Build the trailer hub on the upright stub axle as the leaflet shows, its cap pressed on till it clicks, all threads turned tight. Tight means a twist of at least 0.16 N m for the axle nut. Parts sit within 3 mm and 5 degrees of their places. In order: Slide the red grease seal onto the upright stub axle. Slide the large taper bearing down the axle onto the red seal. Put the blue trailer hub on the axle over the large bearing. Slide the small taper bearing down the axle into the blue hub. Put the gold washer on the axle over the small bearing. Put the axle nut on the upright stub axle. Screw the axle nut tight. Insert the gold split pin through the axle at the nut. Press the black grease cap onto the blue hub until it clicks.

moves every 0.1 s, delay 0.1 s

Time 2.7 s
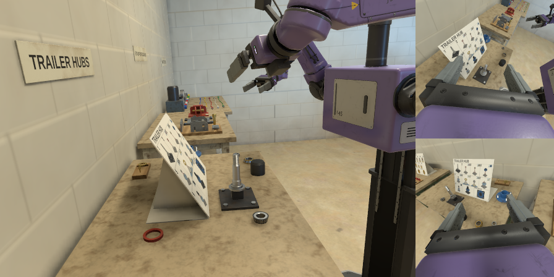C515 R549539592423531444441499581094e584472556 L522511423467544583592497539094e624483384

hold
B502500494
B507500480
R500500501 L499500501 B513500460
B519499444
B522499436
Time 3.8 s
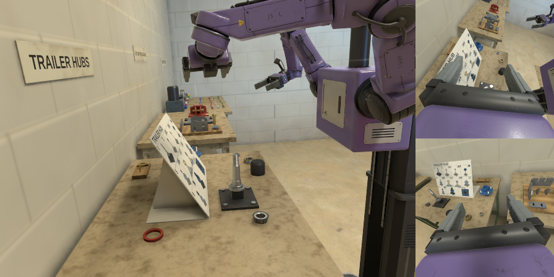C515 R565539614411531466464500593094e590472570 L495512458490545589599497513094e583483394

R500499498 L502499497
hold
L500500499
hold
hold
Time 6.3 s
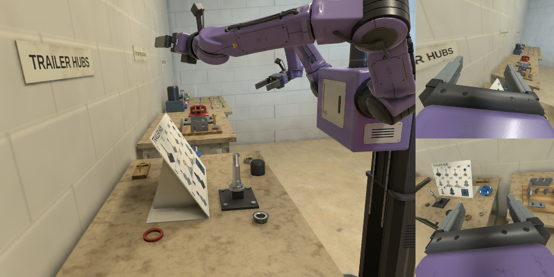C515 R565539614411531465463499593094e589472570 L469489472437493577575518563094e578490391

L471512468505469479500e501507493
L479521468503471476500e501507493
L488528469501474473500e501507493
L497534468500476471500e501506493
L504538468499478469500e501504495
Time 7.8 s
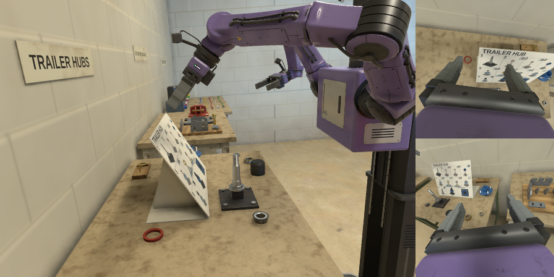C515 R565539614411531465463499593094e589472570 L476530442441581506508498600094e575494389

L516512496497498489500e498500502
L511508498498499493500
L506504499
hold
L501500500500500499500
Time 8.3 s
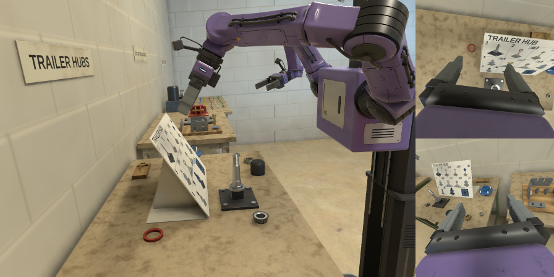C515 R565539614411531465463499593094e589472570 L480533441450586503506500600094e575494389

hold
hold
hold
L497510496
L493521492500502501500
L487539485500507502500
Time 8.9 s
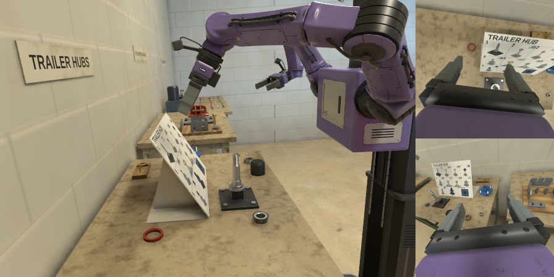C515 R565539614411530465463499593094e589472570 L480534441450587503506500600094e574495389

L484551480500513503500
L484559475501519504500
L485560472501522505500
L488559470502524506500
L490557470502524506484
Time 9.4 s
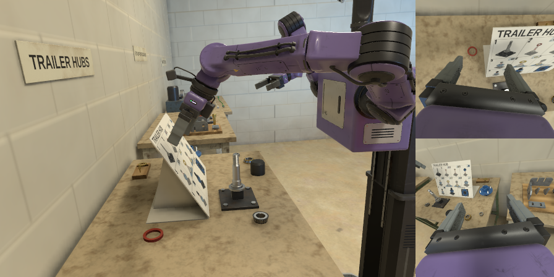C515 R565539614411531465463499593094e589472570 L474555432448584515528500596094e575509379

L491557469503525506500
L489557471503525505500
L486558473503525505500
L481559479503524505500
L474559489503523505500
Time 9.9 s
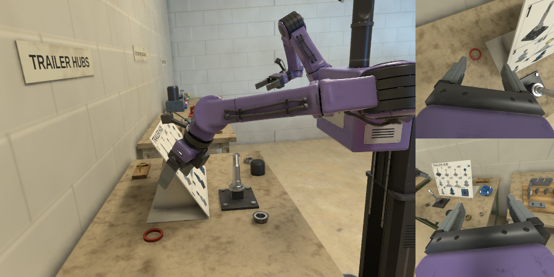C515 R565539614411531465463499593094e589472570 L469579420452580536560499580078e574524375

L468557499503521505500
L466552508503515503500
L467545513502509502500
L475533514501504501500
L484522511
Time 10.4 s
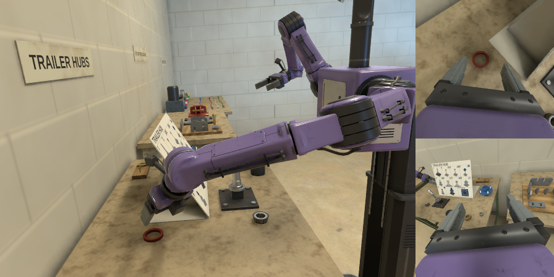C515 R565539614411531465464499593094e589472570 L456601420459576550577499564078e559538388

L492510507
hold
hold
L500500501
hold
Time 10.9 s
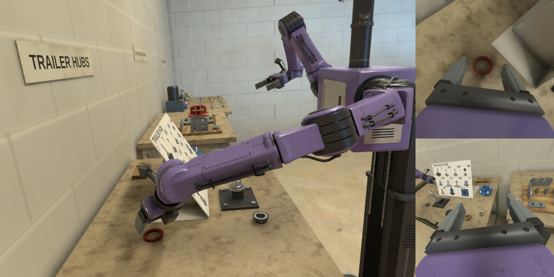C515 R565539614411531465463499593094e589472570 L454605422458576551577500564078e557540391

hold
hold
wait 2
L498506501
L496513503
L494521506
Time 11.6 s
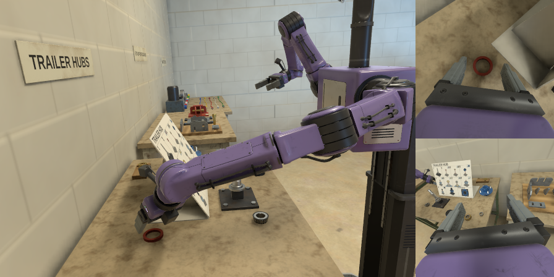C515 R565539614411530465463499593094e589472570 L453607423458576550577500564078e556541392

L493524507
L494522507
L496516505
L498509502500500501500
hold
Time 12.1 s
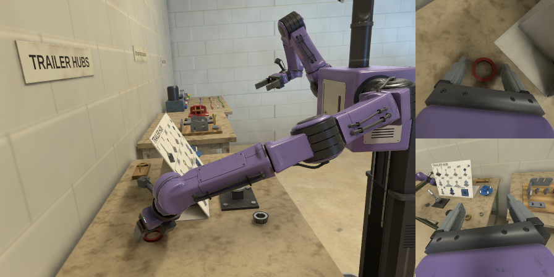C515 R565539614411531465463499593094e589472570 L451615425458576551577500564078e554547398

hold
hold
hold
L500500500500500500466
hold
hold
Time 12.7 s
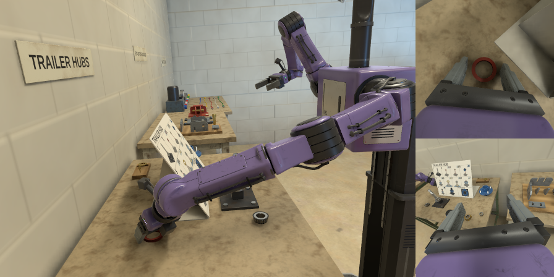C515 R565539614411531465463499593094e589472570 L451615425458575551577500564055e554547398

hold
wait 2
L502490498
L505478496
L511460493
L519448491
